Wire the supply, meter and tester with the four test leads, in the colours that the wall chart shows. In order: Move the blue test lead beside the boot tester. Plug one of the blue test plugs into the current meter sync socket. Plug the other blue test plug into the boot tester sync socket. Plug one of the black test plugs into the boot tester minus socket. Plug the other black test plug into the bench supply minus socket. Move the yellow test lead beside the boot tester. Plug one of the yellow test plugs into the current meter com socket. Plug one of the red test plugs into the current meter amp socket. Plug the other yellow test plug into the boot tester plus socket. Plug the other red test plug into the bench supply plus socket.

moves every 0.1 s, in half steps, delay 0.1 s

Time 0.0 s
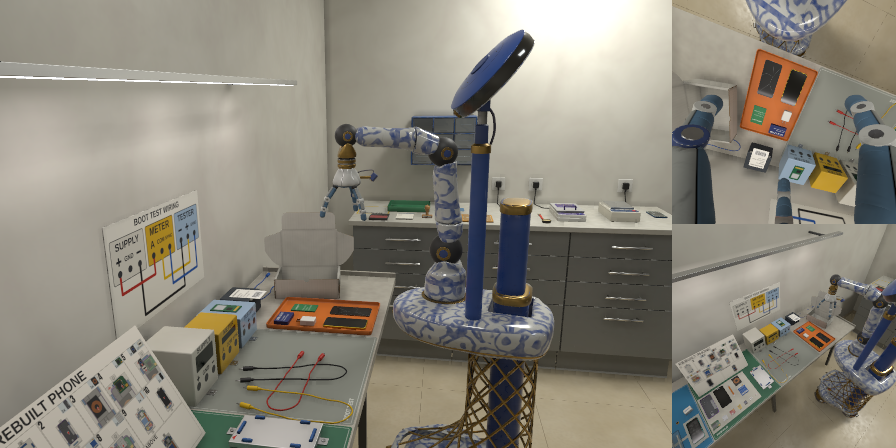C514 R509595678499600500462500408142t500418647i571541647m429541647e588548688

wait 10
B500499501
B500495504
B499491507
B499486511
B499481515
B499476519
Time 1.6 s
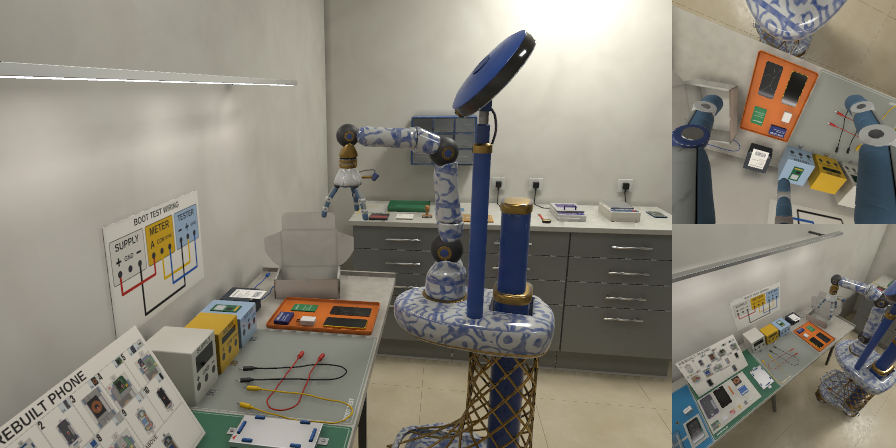C514 R510595679499600500464500407142t500418647i571541647m429541647e589548690

B498472522
B498468525
B498464528
B498460531
B498456534
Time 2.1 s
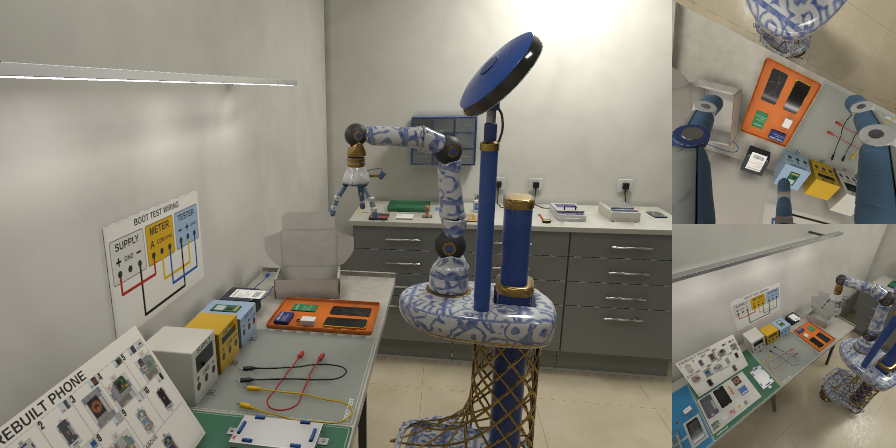C514 R517595685499600500472500404142t500418647i571541647m429541647e595548703

B498453536
B498450538
B498448541
B498446543
B498444544
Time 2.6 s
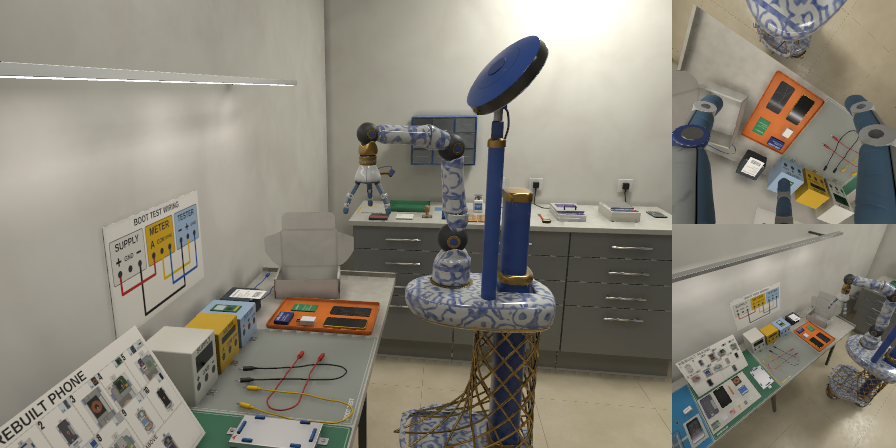C514 R528595697499600500485500401142t500418647i571541647m429541647e602548725

B498442545
B498441546
B497440547
B497439547
B498439547
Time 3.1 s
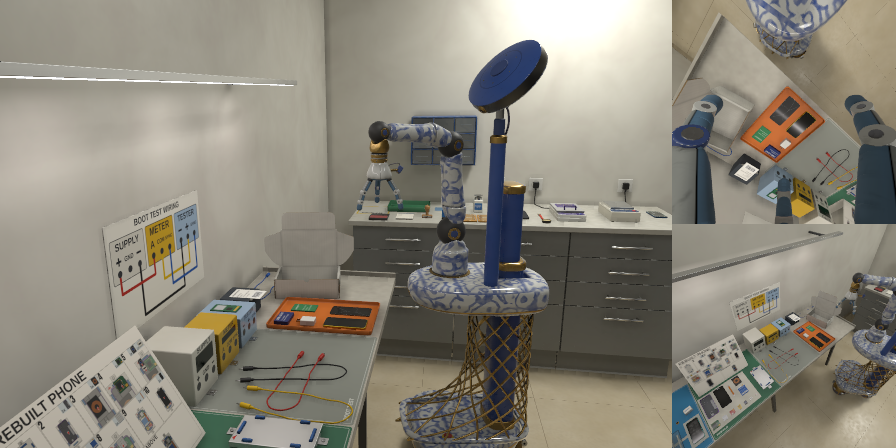C514 R538595712499600500502500400142t500418647i571541647m429541647e607548752

B498440547
B498441546
B498442545
B498443544
B498445543
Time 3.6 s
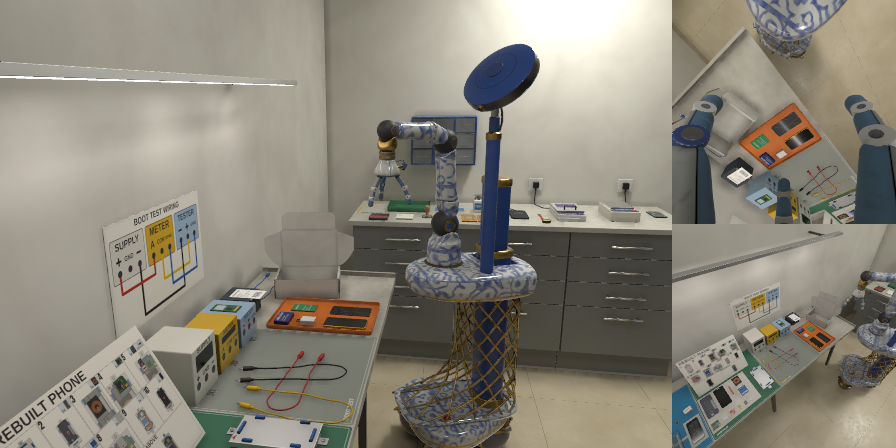C514 R547595731499600500521500402142t500418647i571541647m429541647e606548787

B498447541
B498450539
B498453537
B498456534
B498460532
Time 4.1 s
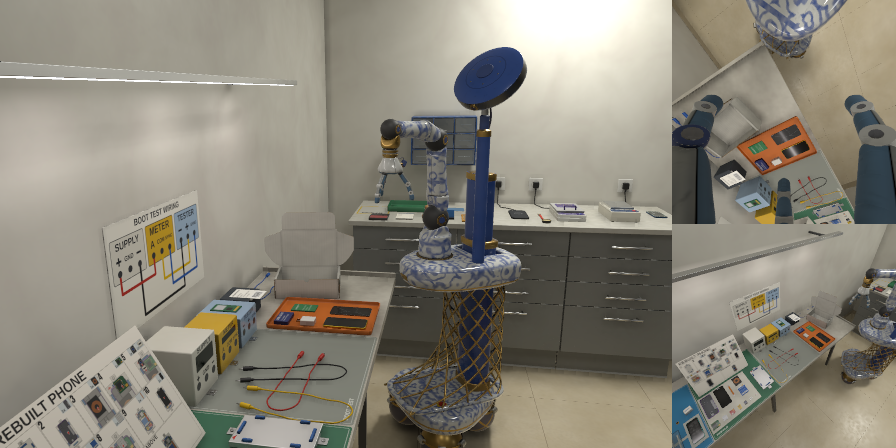C514 R551595746499600500534500406142t500418647i571541647m429541647e603548806

B498464529
B498467525
B498471522
B499476519
B499481516
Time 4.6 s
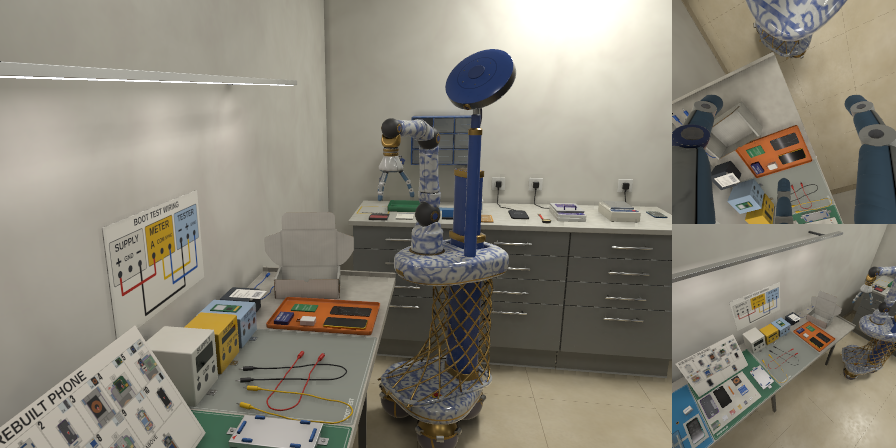C514 R552595757499600500543500410142t500418647i571541647m429541647e598548822

B499485512
B499489508
hold
hold
hold
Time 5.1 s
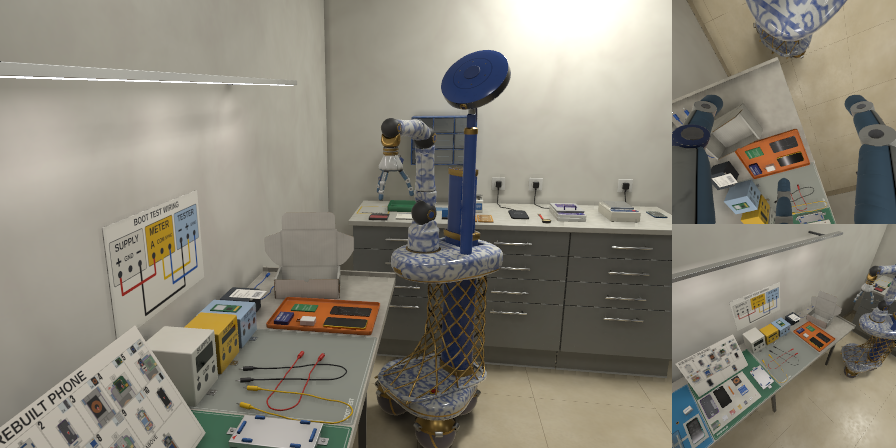C514 R552595761500600500547500412142t500418647i571541647m429541647e596548828

hold
hold
R484504511t500505500i495497500m505497500
R468510526500502500500t500511500i491495500m509495500
R452514536498506499500t500511500i490494500m510494500
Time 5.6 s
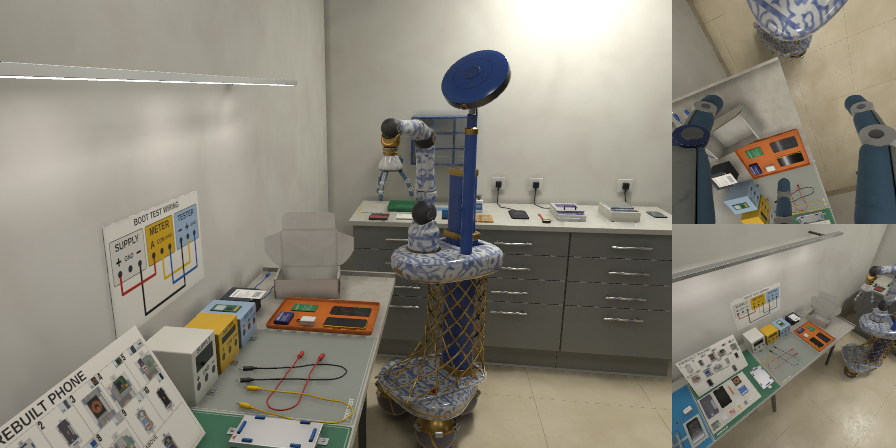C514 R551596762499600500547500412142t500419647i570540647m430540647e596548828

R444516543497508498500t500510499i491495499m509495499
R440518545496508499500t500507500i491495500m509495500
R439518547496510499500t500505500i490495500m510495500
R442518546494512498500t500505500i490494500m510494500
R440518545494514498500t500506500i490494500m510494500
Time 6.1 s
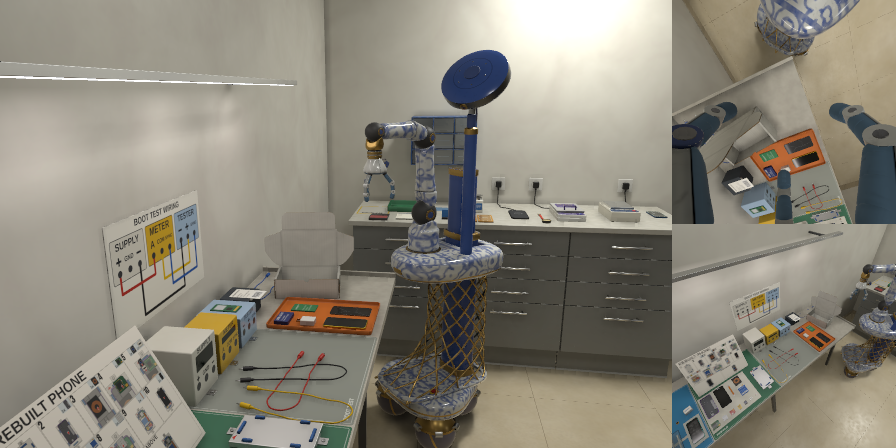C514 R537600773501600496541496409111t500435647i554531647m446531647e595548829

R440520545494514498500t500508500i490494500m510494500
R440522542496514499500t500508500i490494500m510494500
R440522540496516499500t500509500i490494496m510494496
R438524535493516500500t500508500i490494491m510494491
R438528535493516500500t500509500i489494488m511494488
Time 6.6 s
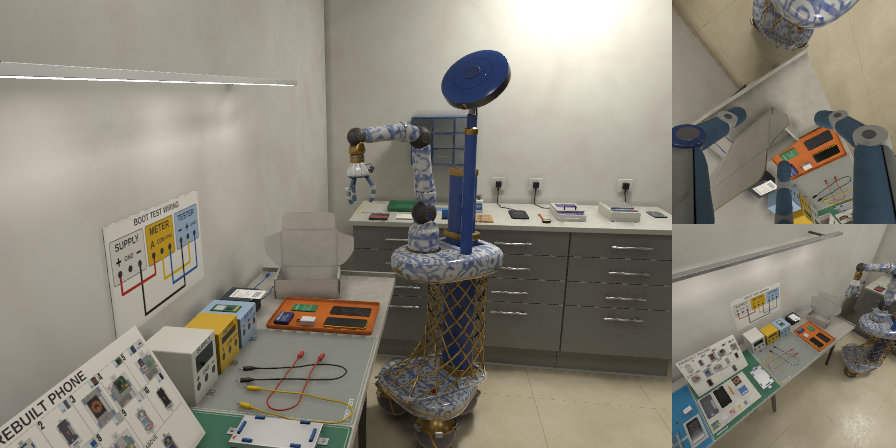C514 R521606784503600491528490405080t500446647i539522646m461522646e589548829

R437530533493516500500t500509498i490494490m510494490
R438530528493516500500t500511493i490494494m510494494
R438532525493518500500t500512489i491495497m509495497
R436534524493518500500t500512488i491495499m509495499
R439536521492516501500t500511492i495497499m505497499
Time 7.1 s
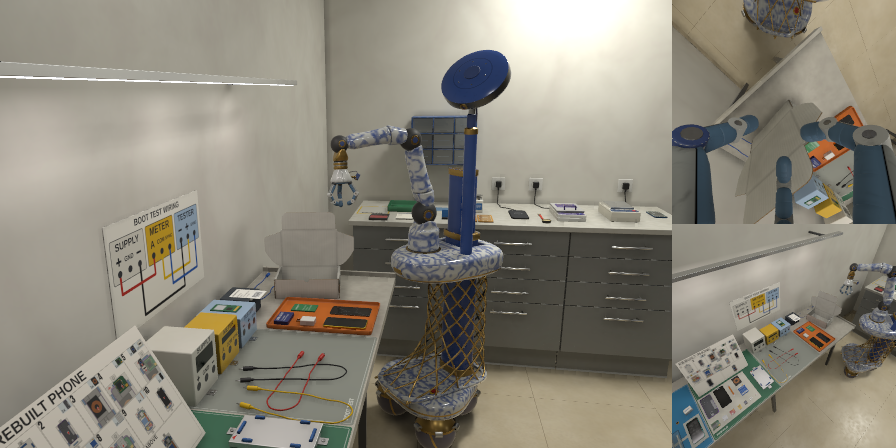C514 R504613792502599483513483402045t500462640i523513633m477513633e579550829

R438540518492516501500t500508497i495497500m505497500
R438540515492516501500t500506499
R437542513492516501500t500505500
R438542508493516502500t500505500
R438544508493516502500t500507500
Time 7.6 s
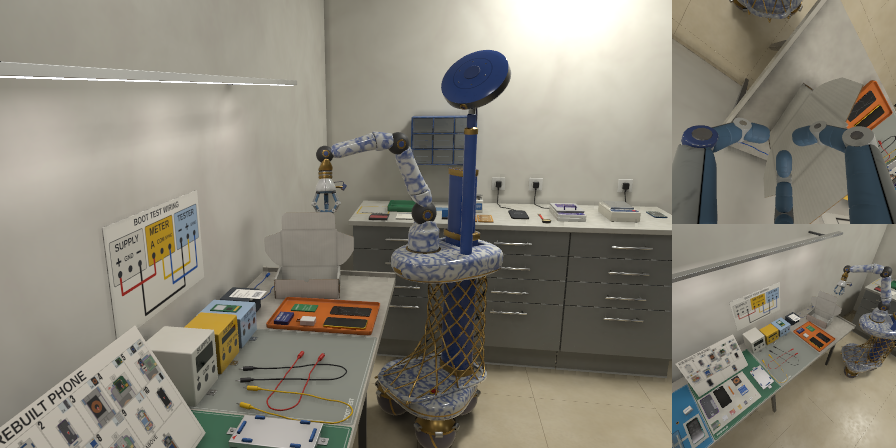C514 R487624796500597475499475403025t500475633i516509633m484509633e566554828

R440544507493514502500
R440544507493514502500t500503498i494497497m506497497
R440544507493514502500t500501500i499500500m501500500
R439546504494512501500i501500500m499500500
R439548504496512502500
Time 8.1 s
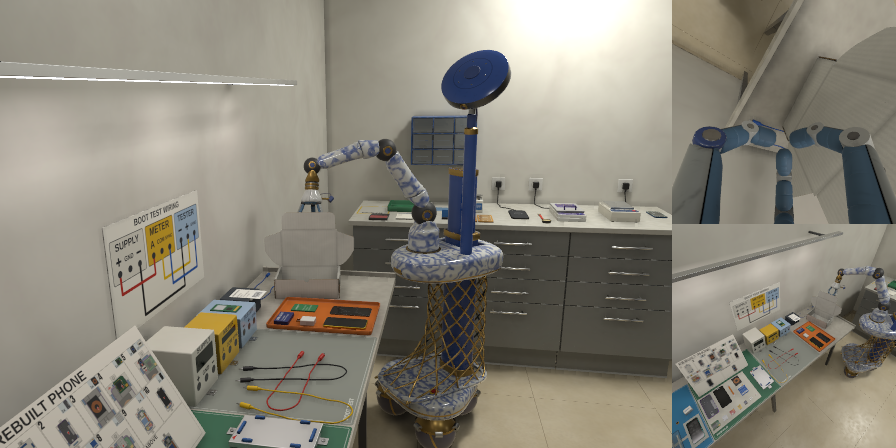C514 R470636798496595470486469406016t500482632i513508631m487508631e552562828

R440548502495510504500
R442548504495508504500
R443552502
R446556499
R449558494
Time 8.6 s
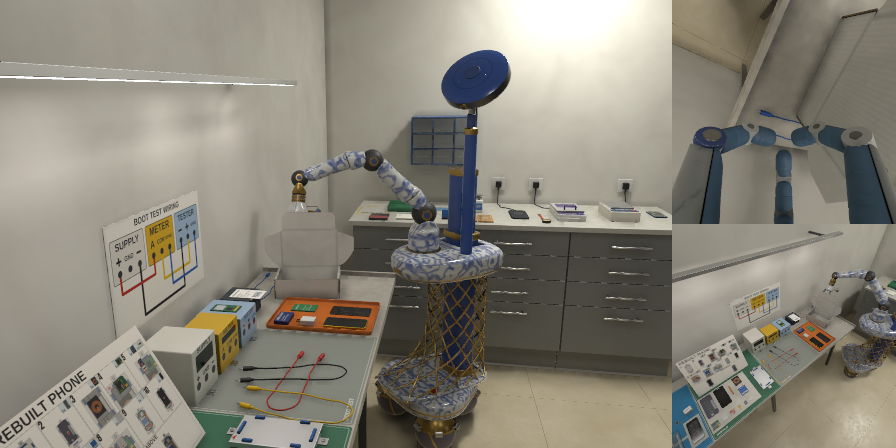C514 R454649798493594467479466408020t500482633i515508632m485508632e537573828

R453560492
R463558489
R470552490
R477546490
R483540492
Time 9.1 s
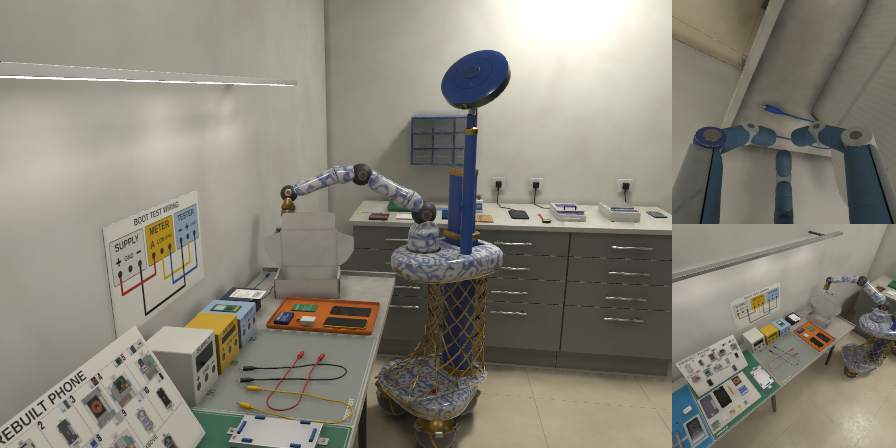C514 R443664796493594467479466408020t500482633i515509632m485509632e526588827

R489538492
R490538490
R491538488
R496538489
R497534490
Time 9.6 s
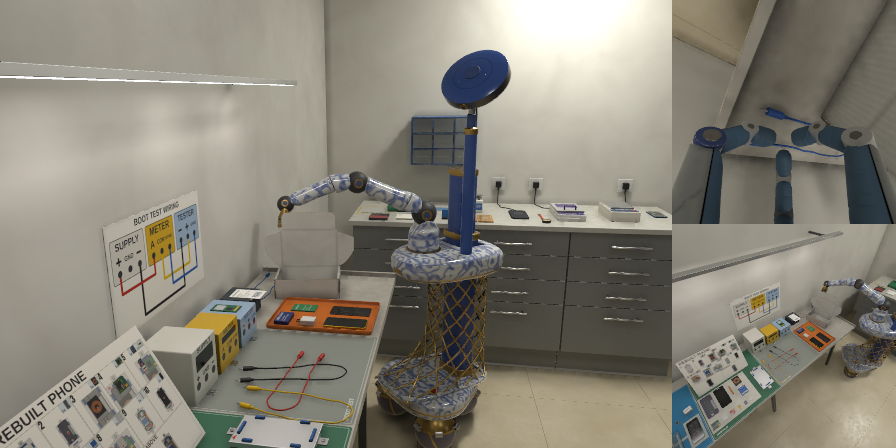C514 R439675794492594467479466408020t500482633i515509632m485509632e522596825

R499530492
R499518494
hold
R500500500
hold
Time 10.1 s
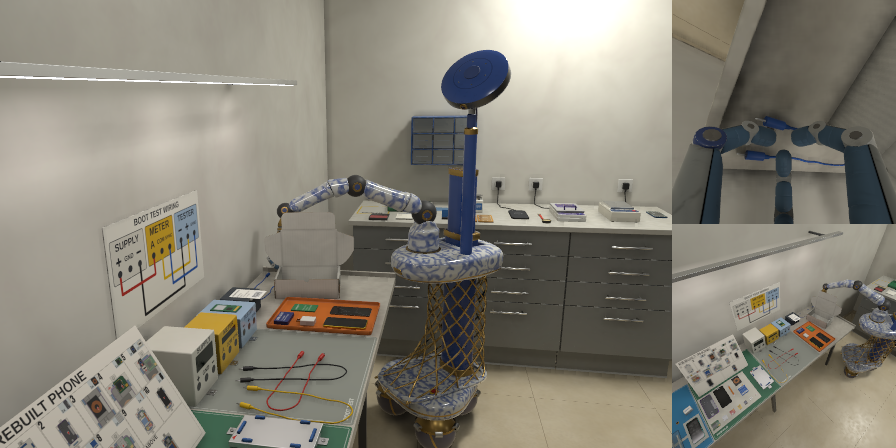C514 R439681792492594467479466408020t500482633i515509632m485509632e520599824

Rt500505504
Rt500513504
Rt500519495
Rt500524485
Rt500523483
Rt500520481
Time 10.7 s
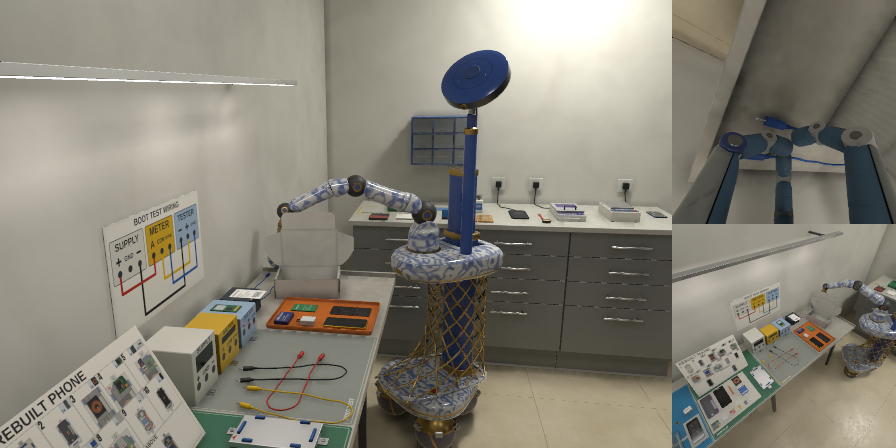C514 R439681792492594467479466408011t500506626i515509632m485509632e520599824

Rt500518480
Rt500513484
hold
hold
R500502500
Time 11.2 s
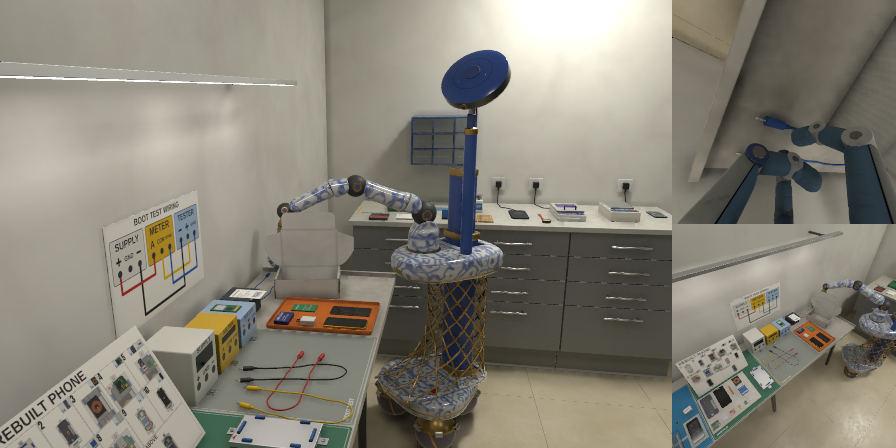C514 R439681792492594467479466408026t500528603i515509632m485509632e520599824

R500506500
R500510500
R499512502
R499512502
R499510502
